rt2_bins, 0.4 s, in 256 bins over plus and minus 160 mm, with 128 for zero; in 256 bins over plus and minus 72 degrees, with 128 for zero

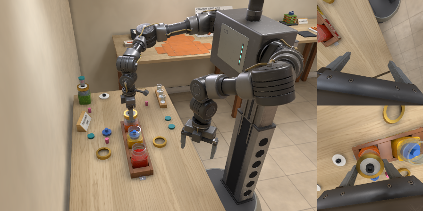R 585 -147 986, 0 0 -100, 15 99 0, 72. L 430 311 1092, 0 0 -100, -68 73 0, 110. Base. Camera 838 982 1832, -28 -77 -57, -94 33 1

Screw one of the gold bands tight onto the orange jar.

0 128 128 128 128 128 129 63 128 128 128 128 128 128 0 128 128 128
